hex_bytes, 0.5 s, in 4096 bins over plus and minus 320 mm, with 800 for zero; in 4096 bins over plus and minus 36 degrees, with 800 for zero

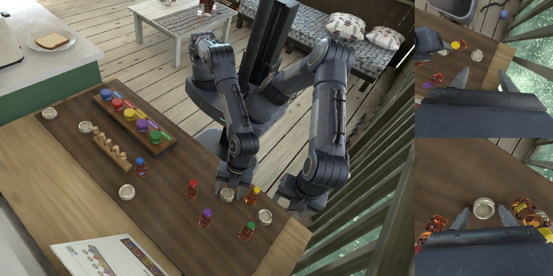R 173 765 411, -4 98 -20, 98 0 -19, 68. L 315 622 308, 5 99 11, 90 0 -44, 68. Base. Camera 1577, 10 75 65, 99 -13 0

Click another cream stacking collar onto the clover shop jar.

8017FE80B800800800A7F800800800800800800623800800800
